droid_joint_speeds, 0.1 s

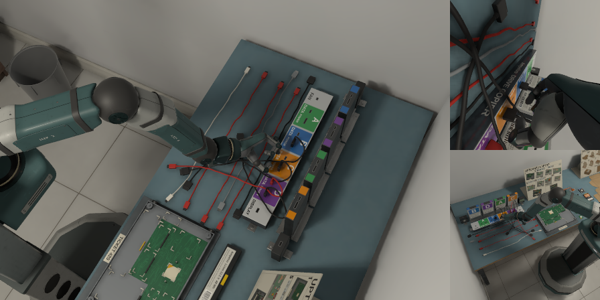R joints 48 74 86 -45 -67, 508 -532 67, 1 -84 -55, 100 -1 4, 19, tips 18 22 105, 17 70 108, 7 43 74. Torso joints 768. Base. Camera -74 -805 1431, 35 28 -89, 50 -87 -7

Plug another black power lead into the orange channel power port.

[-0.10, -0.43, 0.56, -0.01, 0.44, 0.79, -0.012, 0.003, 0.011, 0.000, 0.000, 0.000, 0.000, 0.000, 0.000, 0.000, 0.000, 0.000, 0.00]
